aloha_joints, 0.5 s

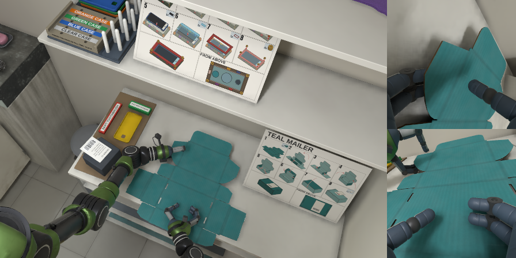R joints -25 -12 78 114 -29 -14, 505 -5 22, 92 18 -35, 15 -98 -13, 43, tips 0 -31 129, 12 30 130, -12 29 130. L joints 5 26 39 101 -58 44, 719 116 35, 60 -43 -67, 24 -70 67, 45, tips 0 31 130, 12 -31 131, -12 -30 131. Torso joints 721. Base. Camera 100 -142 1407, 48 15 -87, 39 -92 5
[0.085, 0.446, 0.680, 1.757, -1.011, 0.774, 0.35, 0.000, 0.031, 0.130, 0.012, -0.031, 0.131, -0.012, -0.030, 0.131, -0.432, -0.216, 1.355, 1.995, -0.508, -0.240, 0.34, 0.000, -0.031, 0.129, 0.012, 0.030, 0.130, -0.012, 0.029, 0.130, 0.721, 0.000, 0.000, 0.000]

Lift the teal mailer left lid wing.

[0.151, 0.417, 0.865, 1.555, -1.360, 0.814, 0.35, 0.000, 0.031, 0.130, 0.012, -0.030, 0.131, -0.012, -0.031, 0.131, -0.430, -0.200, 1.311, 2.031, -0.522, -0.280, 0.35, 0.000, -0.031, 0.129, 0.012, 0.030, 0.130, -0.012, 0.030, 0.131, 0.721, 0.000, 0.000, 0.000]
